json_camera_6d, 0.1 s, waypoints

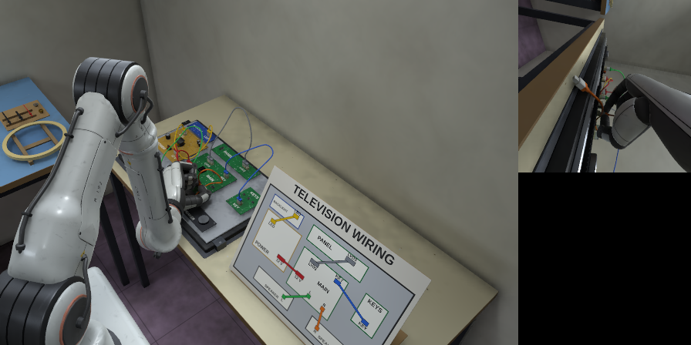R -161 34 1324, 64 -13 76, -62 -66 41, 0, tips 23 53 153, 26 79 156, 9 64 89, -14 61 80, -31 60 72. Base. Camera 967, 0 -74 -67
{"arm": {"position": [-0.161, 0.034, 1.324], "rotation": [-0.448, 0.739, 0.504, -0.625, -0.662, 0.415], "gripper": 0.000, "thumb": [0.023, 0.053, 0.153], "index": [0.026, 0.079, 0.156], "middle": [0.009, 0.064, 0.089], "ring": [-0.014, 0.061, 0.080], "little": [-0.031, 0.060, 0.072]}, "base": [0.000, 0.000, 0.000]}

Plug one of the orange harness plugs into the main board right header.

{"arm": {"position": [-0.160, 0.036, 1.327], "rotation": [-0.447, 0.738, 0.506, -0.623, -0.663, 0.415], "gripper": 0.000, "thumb": [0.026, 0.065, 0.149], "index": [0.028, 0.067, 0.149], "middle": [0.009, 0.064, 0.089], "ring": [-0.014, 0.061, 0.079], "little": [-0.031, 0.059, 0.073]}, "base": [0.000, 0.000, 0.000]}
